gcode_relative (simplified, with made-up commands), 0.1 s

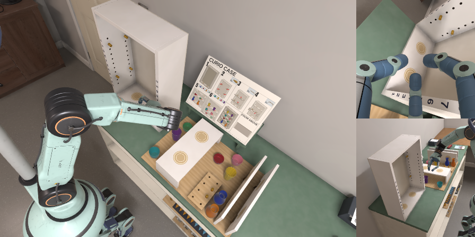R 426 38 298, 12 82 -56, 96 4 26, 24, tips 0 -20 147, 17 10 147, -17 10 147. Base. Camera 57 -450 1071, 46 34 -82, 67 -74 7

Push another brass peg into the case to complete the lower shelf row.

G91 G1 X-2.1 Y-26.0 Z-8.7 A-3.9 B-0.4 C0.2 S24.7
